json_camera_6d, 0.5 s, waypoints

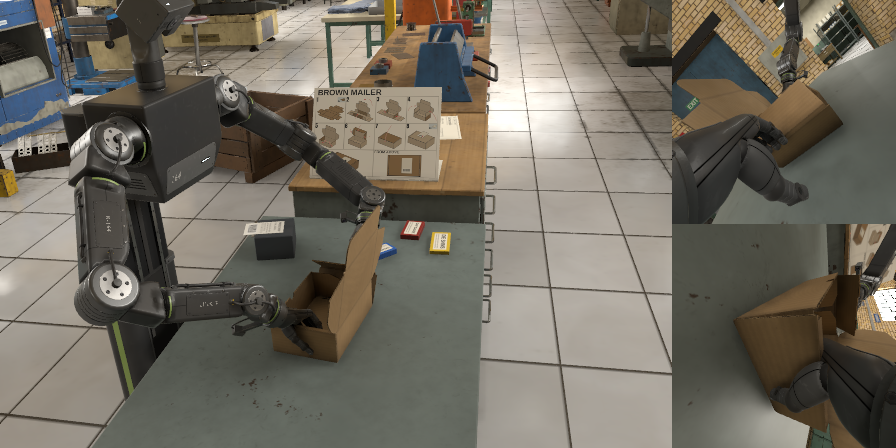R -54 274 1472, 58 81 6, 37 -32 87, 4, tips 13 29 104, 21 45 105, 2 45 105, -10 44 102, -23 43 91. L 52 111 1725, -6 100 -2, 25 4 97, 57, tips 13 -4 104, 17 -73 105, 3 -74 105, -10 -75 102, -23 -76 91. Base. Camera 900, -6 -90 -43
{"right": {"position": [-0.054, 0.274, 1.472], "rotation": [-0.728, 0.484, 0.486, 0.367, -0.323, 0.872], "gripper": 0.004, "thumb": [0.013, 0.029, 0.104], "index": [0.021, 0.045, 0.105], "middle": [0.002, 0.045, 0.105], "ring": [-0.010, 0.044, 0.102], "little": [-0.023, 0.043, 0.091]}, "left": {"position": [0.052, 0.111, 1.725], "rotation": [-0.966, -0.049, 0.255, 0.254, 0.037, 0.967], "gripper": 0.057, "thumb": [0.013, -0.004, 0.104], "index": [0.017, -0.073, 0.105], "middle": [0.003, -0.074, 0.105], "ring": [-0.010, -0.075, 0.102], "little": [-0.023, -0.076, 0.091]}, "base": [0.000, 0.000, 0.000]}

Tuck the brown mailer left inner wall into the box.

{"right": {"position": [-0.053, 0.281, 1.473], "rotation": [-0.718, 0.498, 0.486, 0.369, -0.319, 0.873], "gripper": 0.000, "thumb": [0.016, 0.057, 0.091], "index": [0.017, 0.031, 0.099], "middle": [0.003, 0.038, 0.101], "ring": [-0.010, 0.041, 0.101], "little": [-0.023, 0.042, 0.091]}, "left": {"position": [0.038, 0.121, 1.686], "rotation": [-0.967, -0.047, 0.250, 0.213, 0.385, 0.898], "gripper": 0.058, "thumb": [0.013, -0.004, 0.104], "index": [0.017, -0.076, 0.105], "middle": [0.004, -0.074, 0.105], "ring": [-0.011, -0.075, 0.102], "little": [-0.023, -0.076, 0.092]}, "base": [0.000, 0.000, 0.000]}
